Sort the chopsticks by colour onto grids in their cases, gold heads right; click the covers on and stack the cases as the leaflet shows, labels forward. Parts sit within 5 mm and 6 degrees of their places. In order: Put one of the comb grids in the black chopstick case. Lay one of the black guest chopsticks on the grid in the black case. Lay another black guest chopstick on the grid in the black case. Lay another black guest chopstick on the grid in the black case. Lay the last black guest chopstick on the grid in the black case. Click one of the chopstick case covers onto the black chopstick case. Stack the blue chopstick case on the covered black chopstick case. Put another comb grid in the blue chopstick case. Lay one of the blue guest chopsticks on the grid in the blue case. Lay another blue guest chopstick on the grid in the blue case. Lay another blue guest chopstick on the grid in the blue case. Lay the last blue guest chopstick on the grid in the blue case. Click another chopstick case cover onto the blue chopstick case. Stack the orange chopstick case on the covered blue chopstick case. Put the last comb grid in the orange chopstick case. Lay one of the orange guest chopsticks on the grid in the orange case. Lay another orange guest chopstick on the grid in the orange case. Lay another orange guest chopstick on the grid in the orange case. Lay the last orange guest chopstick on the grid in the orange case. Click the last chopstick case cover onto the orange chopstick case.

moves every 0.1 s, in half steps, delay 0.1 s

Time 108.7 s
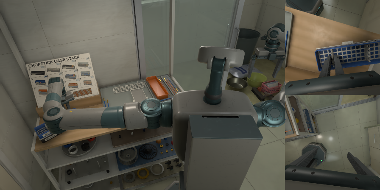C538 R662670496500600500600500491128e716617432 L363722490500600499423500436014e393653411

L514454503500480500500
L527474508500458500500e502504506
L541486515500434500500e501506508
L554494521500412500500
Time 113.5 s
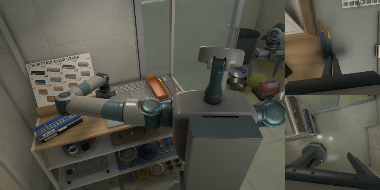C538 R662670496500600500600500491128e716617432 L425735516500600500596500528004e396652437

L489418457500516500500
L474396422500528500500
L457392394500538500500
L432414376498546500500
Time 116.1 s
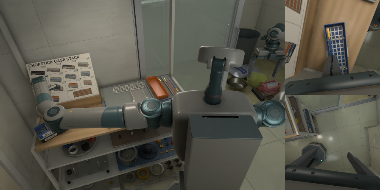C538 R662670496500600500600500491128e716617432 L345716483501600500565500424004e393653413

L502522498
L502528498
L502530498502500502500
L502524498
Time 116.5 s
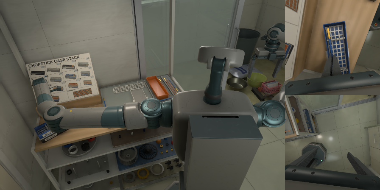C538 R662670496500600500600500491128e716617432 L345720483501600500564499423004e393653412

L502514498502500500510
L502506498500500500504
hold
hold
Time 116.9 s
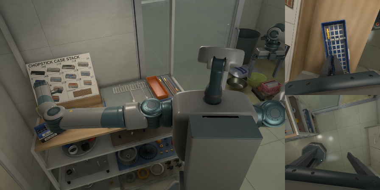C538 R662670496500600500600500491128e716617432 L345723483500600500564500423007e393653412

hold
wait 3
L502486498
L506474498
L522452504502502500500
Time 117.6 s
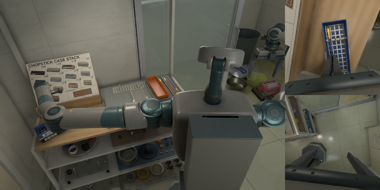C538 R662670496500600500600500491128e716617432 L345722483500600500564500423007e393653412

L545440510502504500500
L585446521500506500500
L620464528500508500500e502508480
L648482536498508500500e501510486
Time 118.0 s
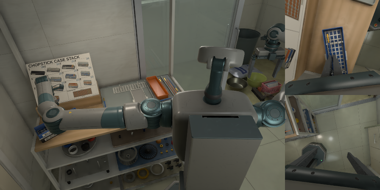C538 R662670496500600500600500491128e716617432 L354714485500600501562501422007e393653409

L663492540500510498500
L673496542500510498500
L677498543500510498500
L677498543500510498500
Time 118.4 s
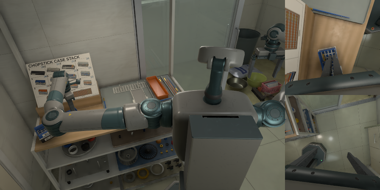C538 R662670496500600500600500491128e716617432 L380713492499600501558501419007e393653409

L677498541500512496500
L677498541500512496500
L677500541498512496513
L675500543498510498500
